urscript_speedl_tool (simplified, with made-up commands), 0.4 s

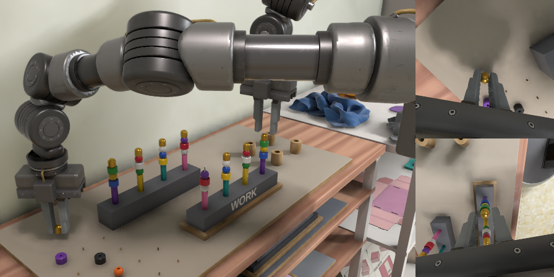R 129 355 902, 0 100 0, 87 0 -50, 25. L -283 479 703, 0 100 0, 100 0 1, 14. Base. Camera 521, 0 39 92, 100 0 0

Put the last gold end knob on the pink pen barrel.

right: speedl(in_tool([0.193, 0.037, -0.052, 0.00, -0.01, 0.00]), a=5)
right: rq_move(197)
left: speedl(in_tool([0.016, 0.104, -0.173, 0.00, 0.01, -0.52]), a=5)
left: rq_move(233)
set_base([0.000, 0.000, 0.000])
